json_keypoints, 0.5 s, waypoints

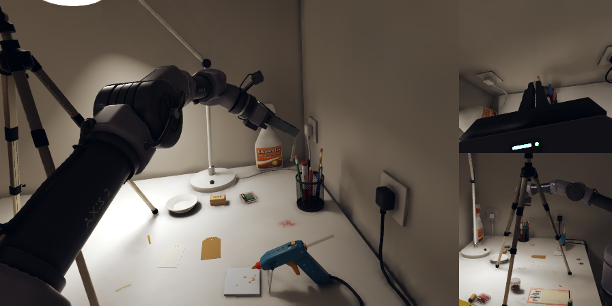R 767 187 243, 67 -45 -59, -61 -79 -8, 6. Camera 111 -221 480, 66 67 -35, 67 -73 -12
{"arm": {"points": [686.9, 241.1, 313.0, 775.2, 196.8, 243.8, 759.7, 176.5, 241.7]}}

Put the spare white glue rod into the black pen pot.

{"arm": {"points": [688.0, 247.1, 294.1, 781.8, 191.8, 242.6, 769.9, 175.3, 242.8]}}
